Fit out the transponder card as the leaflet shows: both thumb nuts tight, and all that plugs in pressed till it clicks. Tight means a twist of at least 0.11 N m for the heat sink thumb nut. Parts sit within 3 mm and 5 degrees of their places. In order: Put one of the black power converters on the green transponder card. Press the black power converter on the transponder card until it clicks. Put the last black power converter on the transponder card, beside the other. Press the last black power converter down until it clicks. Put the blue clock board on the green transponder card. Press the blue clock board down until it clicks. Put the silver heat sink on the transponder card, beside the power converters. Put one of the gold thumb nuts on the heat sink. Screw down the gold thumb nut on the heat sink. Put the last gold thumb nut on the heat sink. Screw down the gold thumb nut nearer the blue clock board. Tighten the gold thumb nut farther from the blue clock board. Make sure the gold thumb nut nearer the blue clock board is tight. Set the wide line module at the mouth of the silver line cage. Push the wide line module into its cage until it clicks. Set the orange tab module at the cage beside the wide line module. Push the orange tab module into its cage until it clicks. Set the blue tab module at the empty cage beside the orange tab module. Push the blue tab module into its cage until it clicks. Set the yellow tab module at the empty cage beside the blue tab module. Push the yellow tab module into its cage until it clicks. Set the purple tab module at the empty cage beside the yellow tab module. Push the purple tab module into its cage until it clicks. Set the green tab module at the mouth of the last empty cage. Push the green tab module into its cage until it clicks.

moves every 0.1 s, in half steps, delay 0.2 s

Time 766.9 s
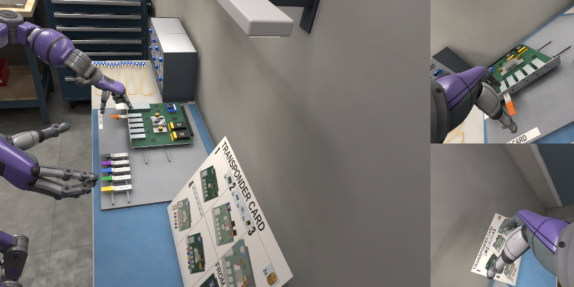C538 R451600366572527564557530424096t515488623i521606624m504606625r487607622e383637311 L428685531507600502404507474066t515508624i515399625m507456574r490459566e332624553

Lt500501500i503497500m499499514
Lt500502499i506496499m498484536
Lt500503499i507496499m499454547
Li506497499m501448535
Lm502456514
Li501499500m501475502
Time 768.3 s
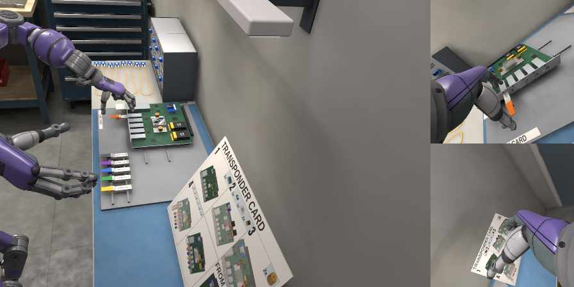C538 R451600366572527564557530424096t515488623i521606624m504606625r487607622e383637311 L428686531507600502404507474084t515501624i524403625m506402625r490459566e333625553

L503514500t501484501i500507501m500509501r500500499
L503512500t500507499i500499499m500501500r500500501
L502510501
Lt499510499m500498500
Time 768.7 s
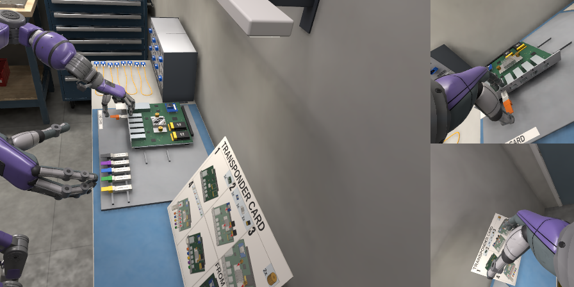C538 R451600366572527564557530424096t515488623i521606624m504606625r487607622e383636311 L428690531507600502404507474068t515491625i524409626m506408626r490460565e334624553

Lt500504499m500497500
Lt500501500
L500504500
Lm500498500
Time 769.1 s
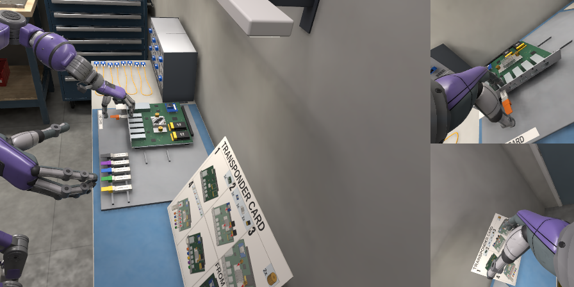C538 R451600366572527564557530424096t515488623i521606624m504606625r487607622e383636311 L429690531508600502404508473078t515500624i524407625m506407625r490460566e334625553

Lm500498501
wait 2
L500504500500500497500t500497500i500504500m500503500
L501506498501500496500t500492500i500510500m500509500
Lt500489500i500513500m500512500
Lt500489500i500506500m500512500
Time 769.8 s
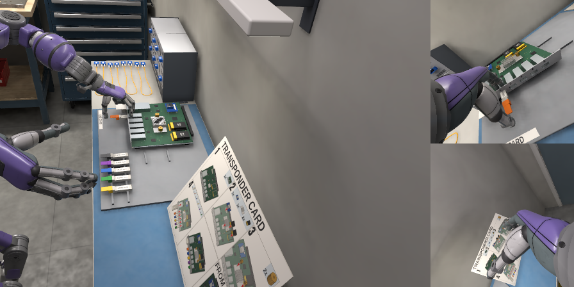C538 R451600366572527564557530424096t515488623i521606624m504606625r487607622e383637311 L429690531510599502404510473073t515497625i524411625m506408625r490460566e334625553

L498504499500500500500t500501500i500501500m501500500
Lt501484500i499508500m500504500r500500498
Lt503461493i499521498m500515497r500500497
Lt506441479i498532494m499527493r500500497
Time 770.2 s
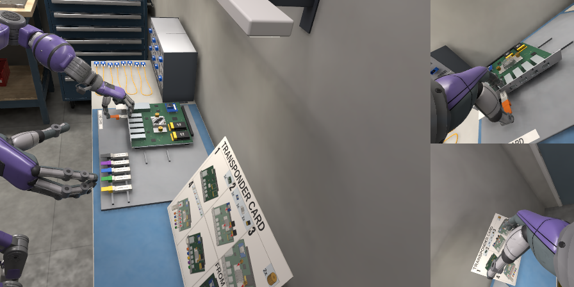C538 R451600366572527564557530424096t515488623i521606624m504606625r487607622e383637311 L429690531511599503404511473063t515493625i524415625m506414625r490460566e334625553

Lt506438474i497535491m499530491r500500497
Lt506448473i496542486m499536487r500500497
Lt499522503i500501500m500501501r500500503
Lt499529504
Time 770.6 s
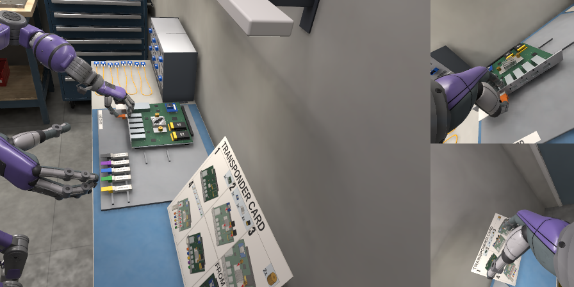C538 R451600366572527564557530424096t515488623i521606624m504606625r487607622e383637311 L430690531511599503404511474027t516463620i521422625m506421624r490459562e334625553

Li504484503m500484505
Lt498530505i503492501m500493501
Lt498526503i501498500m500498500
Lt498524502
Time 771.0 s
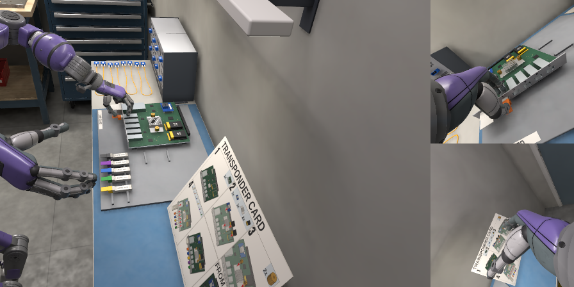C538 R451600366572526564557530424096t515488623i521606624m504606625r487607622e383637311 L429689531511599503404512474040t516475622i523420625m506420626r490460566e334625553

Lt498523501m500501500
hold
L499500502t500496500i500498500m500498500
L499494502t501490500m500497500
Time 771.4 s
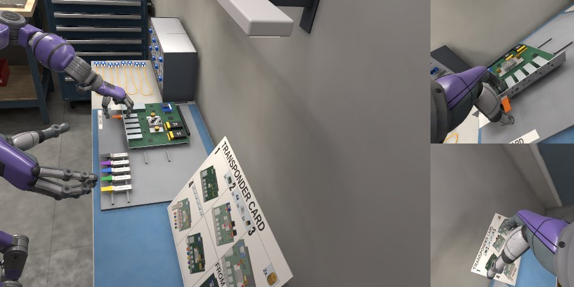C538 R451600366572527564557530424096t515488623i521606624m504606625r487607622e383637311 L429690531511599503404511474064t514499625i524420625m506421625r490460566e334625553

L500486500t501489500
L500482500m500499500
L500482500
L500482500
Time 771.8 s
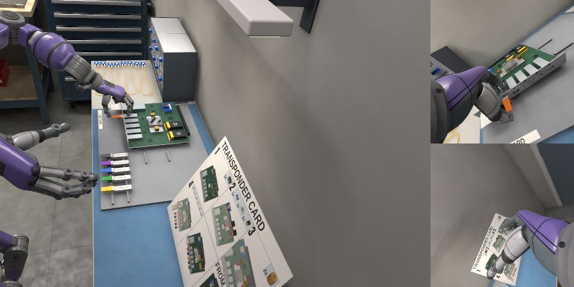C538 R451600366572527564557530424096t515488623i521606624m504606625r487607622e383636311 L429688531510599503404511474056t515489625i524419625m506418625r490460566e333624553

L500486500
L500492500
L500496500
hold
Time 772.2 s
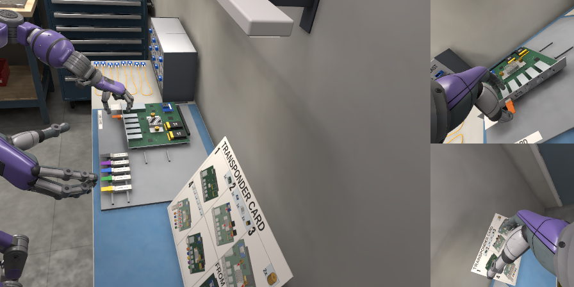C538 R451600366572527564557530424096t515488623i521606624m504606625r487607622e383636311 L429685531510599503404511474055t515488625i524419625m506418625r490460566e332624553

hold
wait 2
L495506497501496498500t500501500i500499500m500499500
L489512495502494497500
L491520496
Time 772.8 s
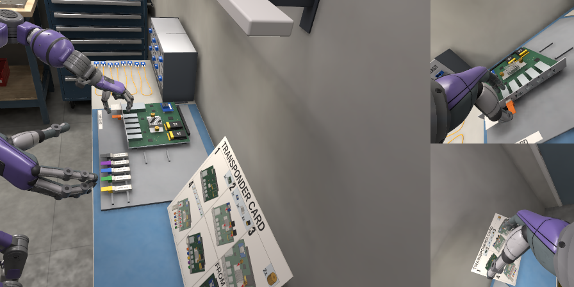C538 R451600366572527564557530424096t515488623i521606624m504606625r487607622e383636311 L428685530511599503405511473055t515488625i524418625m506418625r490460566e332624553

L497526498
L500524500
L500516500
hold
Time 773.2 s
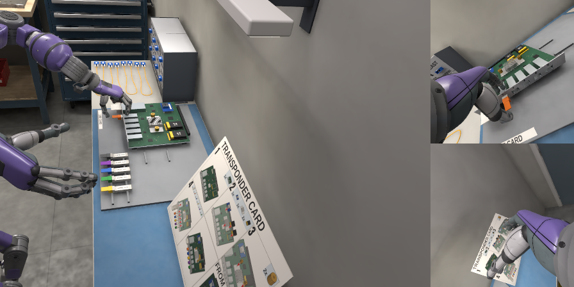C538 R451600366572527564557530424096t515488623i521606624m504606625r487607622e383637311 L427690530512599504405512471056t515489625i524418625m506417625r490460566e332625553

L500502500
hold
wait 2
L498504499501498496500t500495500i500506500m500505501
L498504499501498491500t500489500i500511500m500511500
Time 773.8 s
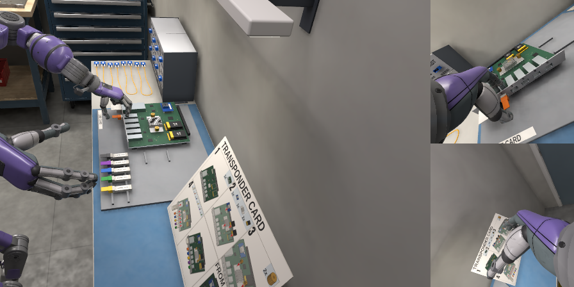C538 R451600366572527564557530424096t515488623i521606624m504606625r487607622e383636311 L427690530512599504405513471056t515489625i524418625m506417625r490460566e332626553

L498504499500498493500t500488500i500512500m500512500
Lt500490500i500505500m500511500
Lt500501500i500499500m500505500
Lt501486497i499508498m500507498r500500499
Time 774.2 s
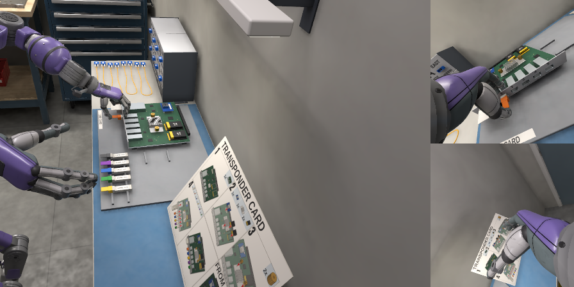C538 R451600366572527564557530424096t515488623i521606624m504606625r487607622e383637311 L428690530517598505406518470040t515481625i524426626m506426626r490460566e331626553

Lt503464487i498520495m499517494r500500497
Lt507446472i496531490m499527488
Lt508443466i496533487m499530486r500500497
L500504500t508443465i496536486m499532485r500500497
hold
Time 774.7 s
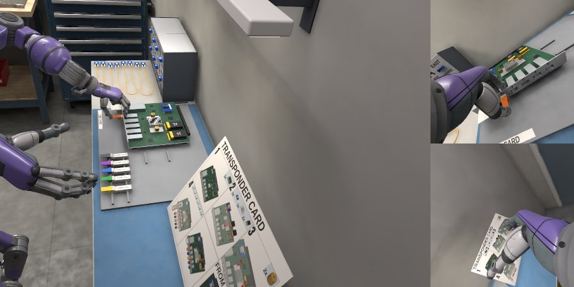C538 R451600366572527564557530424096t515488623i521606624m504606625r487607622e383637311 L427690530517598505406517470036t515477624i523427626m506426625r490459563e331626553

Lt508446469i497534487m496531486r500500497
Lt500498500i499505500m500506500r500500505
L501504498500502500500t500497500i498506500m498506500
Lt498495500i497507500m493507501
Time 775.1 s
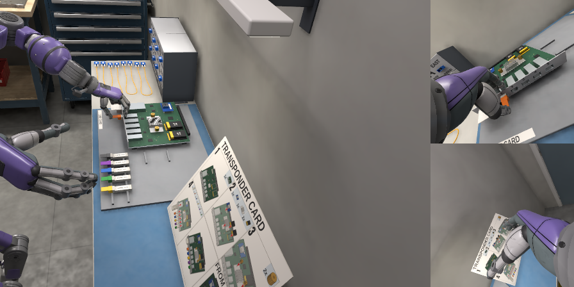C538 R451600366572527564557530424096t515488623i521606624m504606625r487607622e383637311 L427690530516599505406517469035t516477624i526427626m512427625r490459560e331626553

L498506499i498508499m496508499r500500502
Lt500490499i498508499m497509499
L498508503t501489498i499509498
L500508503t501488498m499510498
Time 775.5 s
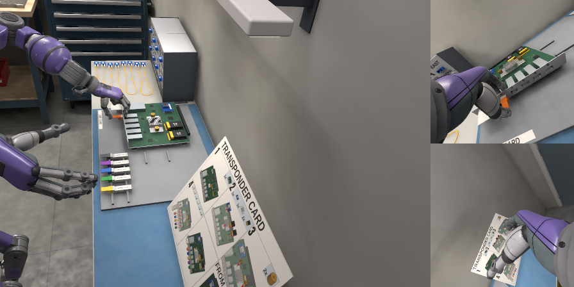C538 R451600366572527564557530424096t515488623i521606624m504606625r487607622e383637311 L428690530517598505406518471038t514481625i523428626m506428626r490460566e331626553

L505508503t501486498i500510498
L510508507t502485497i499510497m500510497
L514506508t502482497
L517506510t502479496m500508498
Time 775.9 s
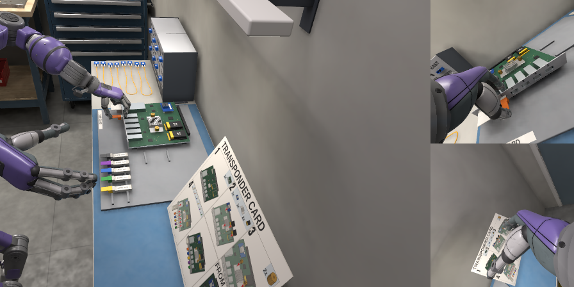C538 R451600366572526564557530424096t515488623i521606624m504606625r487607622e383637311 L429690530517598505406517471038t514484625i523431626m505431625r490460566e332626553

L520506509t503475496
L522506511t503471495i500504499
L520506509t503467494i501502500m501502500
L519504508t503463493i501499501m501500501
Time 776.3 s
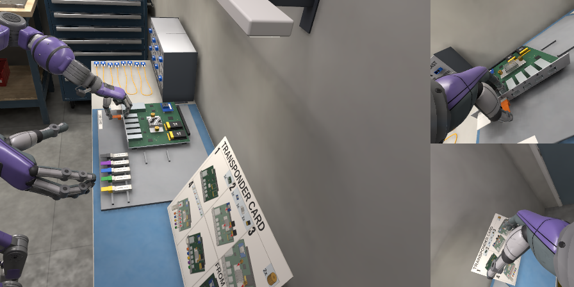C538 R450599366572526564557530424096t515488623i521606624m504606625r487607622e383637311 L431690530516599504406516470039t514491625i523437624m505437623r490460566e335626553

L519504508t504459492i501497501m501498501
Lt504456491i501496502m501497502
Lt504456490i501495502m501495502
L515506506t504457489i501496501m500496502
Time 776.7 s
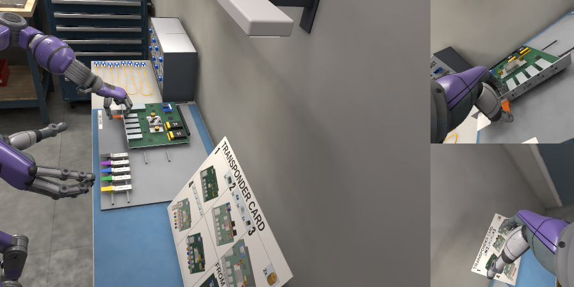C538 R450599366572526564557530424096t515488623i521606624m504606625r487607622e383637311 L431690531516599504406516470038t514490625i524436624m506436624r490460566e335626553

Lt503461490i501490501m500491502
Lt503467492i500483501m500484502
Li500483500m500482501
Li499492500m500486501
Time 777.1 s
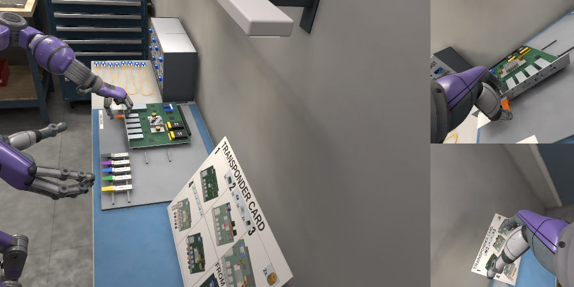C538 R450599366572526564557530424096t515488623i521606624m504606625r487607622e383637311 L431690531516599505406516470040t514482625i524427626m506429625r490460566e335626553

L512502504t504475493i500501499m500488501
Lt504476494i500504500
Lt504478494m500495501
Lt503479495m500499501
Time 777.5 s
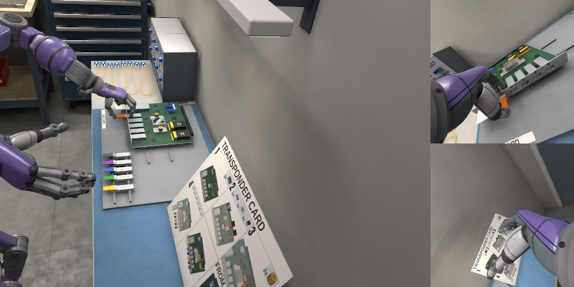C538 R450599366572526564557530424096t515488623i521606624m504606625r487607622e383636311 L431691531516599505406517470048t514480624i524420625m506415625r490460566e335627553

Lt503480495i500503500m500502501
L512496504t503480496m500503501
L512490504t503481496m500505500
L512478504t503481496m500506500
L510468503t503482497i500499500m500505500
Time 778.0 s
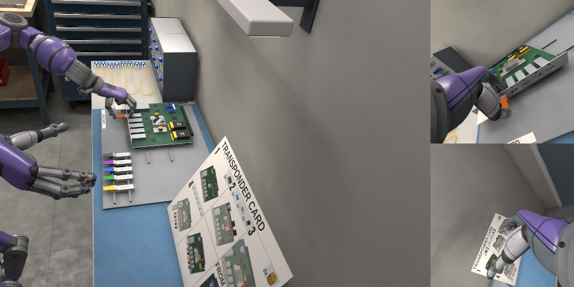C538 R451599366572526564557530424096t515488623i521606624m504606625r487607622e383636311 L432690531516599505406516470047t514482624i524423625m506416626r490460566e335626553

L509468501
L504476501t500502500m500501499e503486500
Lt498516503m500501499
L500496500t498518503
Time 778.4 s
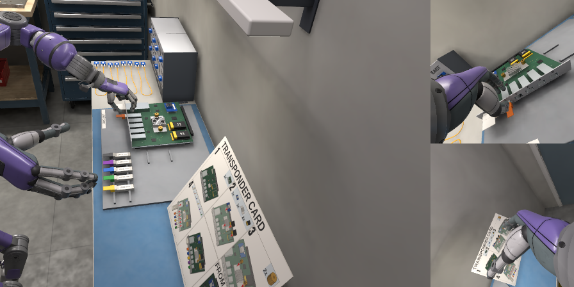C538 R451600366572527564557530424096t515488623i521606624m504606625r487607622e383636311 L433685531516599505406517470030t517466622i524422625m506421626r490460566e335624553

L500500500
hold
Lt500502500
hold
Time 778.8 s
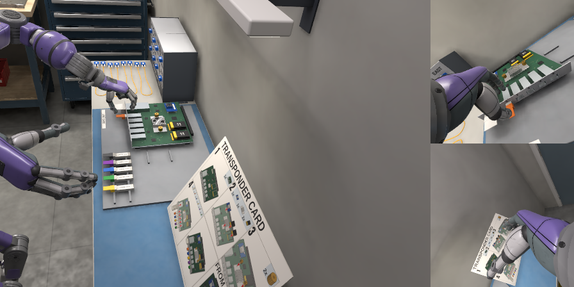C538 R451600366572527564557530424096t515488623i521606624m504606625r487607622e383637311 L433684531516599505406517470047t515484624i524422625m506422625r490460566e335624553

Lt500501500
Le498514499
Le493524500
Le493524500
Le494528498
Le491530499
